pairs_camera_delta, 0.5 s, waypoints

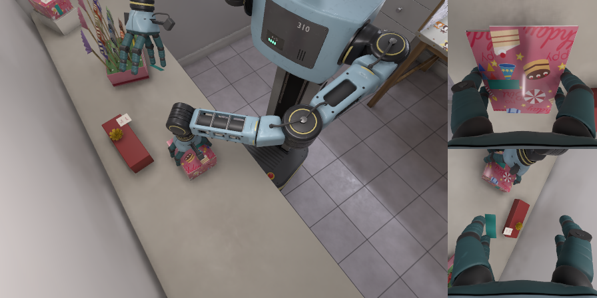R -223 -238 687, -12 86 50, -35 43 -83, 112, tips 19 -66 131, 19 66 131, -19 66 131, -19 -67 132. L -116 3 855, -1 37 93, -83 51 -22, 111, tips 19 61 131, 19 -67 130, -19 -66 131, -19 61 131. Base. Camera 1680, -2 -43 -90

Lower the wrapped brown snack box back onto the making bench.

R: position x=+0 y=+0 z=+0 thumb thumb_x=+0 thumb_y=+0 thumb_z=+0 index index_x=+0 index_y=+0 index_z=+0 middle middle_x=+0 middle_y=+0 middle_z=+0 ring ring_x=+0 ring_y=+0 ring_z=-1 | L: position x=+0 y=+0 z=+1 rotation rx=-0.1 ry=+0.0 rz=+0.0 grip=+1 thumb thumb_x=+0 thumb_y=+11 thumb_z=-3 index index_x=+0 index_y=-9 index_z=-5 middle middle_x=+0 middle_y=-10 middle_z=-5 ring ring_x=+0 ring_y=+11 ring_z=-3 | base forward=+0 left=+0 turn_left=+0.0
